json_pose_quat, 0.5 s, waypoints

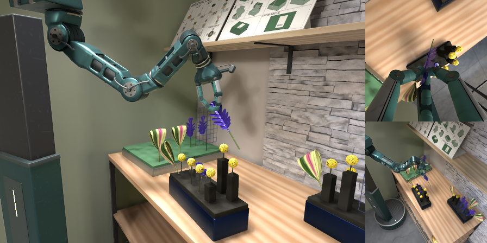R 259 -552 354, -4 -29 -96, -100 4 3, 1, tips 0 -11 152, 7 4 152, -7 4 153. Base. Camera -569 -897 489, 85 49 -21, 50 -86 1
{"arm": {"position": [0.259, -0.552, 0.354], "rotation": [0.115, 0.688, -0.711, 0.092], "gripper": 0.001, "thumb": [0.000, -0.011, 0.152], "index": [0.007, 0.004, 0.152], "middle": [-0.007, 0.004, 0.153]}, "base": [0.000, 0.000, 0.000]}

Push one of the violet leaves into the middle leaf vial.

{"arm": {"position": [0.231, -0.535, 0.348], "rotation": [-0.026, 0.590, -0.807, 0.025], "gripper": 0.000, "thumb": [0.000, 0.001, 0.146], "index": [0.003, -0.004, 0.149], "middle": [0.000, -0.005, 0.147]}}
